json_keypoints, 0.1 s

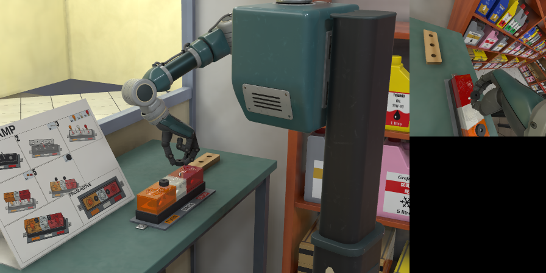R 439 -92 116, 0 0 -100, -54 -84 0, 18, tips 14 30 124, 23 64 125, 5 63 125, -10 43 56, -22 42 51. Base. Camera -527 954 636, 61 -73 -30, -77 -64 0
{"arm": {"points": [439.0, -91.9, 235.7, 449.5, -76.0, 115.8, 429.0, -108.1, 115.7], "thumb": [14.3, 30.5, 123.6], "index": [23.4, 63.8, 124.8], "middle": [5.4, 63.3, 124.6], "ring": [-10.1, 43.2, 55.5], "little": [-22.0, 41.8, 50.5]}, "base": [0.0, 0.0, 0.000]}

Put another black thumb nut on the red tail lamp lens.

{"arm": {"points": [439.5, -91.0, 234.3, 446.0, -81.3, 114.3, 433.6, -100.8, 114.3], "thumb": [16.1, 47.4, 117.7], "index": [22.0, 54.7, 121.9], "middle": [5.8, 55.7, 121.6], "ring": [-10.2, 43.5, 55.3], "little": [-21.4, 41.3, 51.0]}}
